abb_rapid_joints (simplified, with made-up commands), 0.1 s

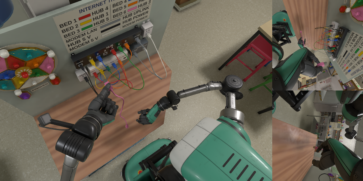R joints 87 58 -88 132 103 -30 -94, 387 34 139, 57 56 -60, -70 71 0, 17, tips 15 25 125, 15 69 125, 6 44 75, -10 41 66, -21 39 60. L joints 127 61 -54 98 -60 90 2, 447 171 575, 57 -82 -1, 1 -1 100, 1, tips 18 -34 124, 16 -56 125, 7 -45 62, -10 -43 56, -22 -42 51. Torso joints 192. Base. Camera 237 261 1099, 28 -29 -92, -55 -83 9
T_ROB_R: MoveAbsJ [87.4,57.5,-87.6,132.0,103.4,-29.7,-94.0], v10, fine, tool0;
T_ROB_R: g_MoveTo 16.9;
T_ROB_R: Set_thumb [15.1,24.6,124.8];
T_ROB_R: Set_index [15.2,69.4,125.5];
T_ROB_R: Set_middle [6.4,43.5,74.5];
T_ROB_R: Set_ring [-9.8,40.5,65.8];
T_ROB_R: Set_little [-21.5,39.2,59.7];
T_ROB_L: MoveAbsJ [126.7,61.0,-54.5,98.0,-59.7,90.3,1.8], v10, fine, tool0;
T_ROB_L: g_MoveTo 1.5;
T_ROB_L: Set_thumb [17.8,-34.1,124.2];
T_ROB_L: Set_index [16.0,-56.4,125.1];
T_ROB_L: Set_middle [6.8,-44.8,62.5];
T_ROB_L: Set_ring [-9.9,-43.3,55.5];
T_ROB_L: Set_little [-21.8,-41.7,50.5];
Set_torso [192.3];
Set_base [0.0,0.0,0.0];

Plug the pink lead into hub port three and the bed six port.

T_ROB_R: Set_thumb [15.3,24.5,124.7];
T_ROB_R: Set_index [15.1,69.6,125.5];
T_ROB_R: Set_middle [6.4,43.5,74.6];
T_ROB_R: Set_ring [-9.9,40.5,65.2];
T_ROB_R: Set_little [-21.3,39.2,59.8];
T_ROB_L: g_MoveTo 0.0;
T_ROB_L: Set_thumb [19.2,-46.2,120.3];
T_ROB_L: Set_index [18.0,-43.4,120.3];
T_ROB_L: Set_middle [6.8,-44.6,63.1];
T_ROB_L: Set_ring [-10.0,-43.6,55.3];
T_ROB_L: Set_little [-21.3,-41.3,51.2];
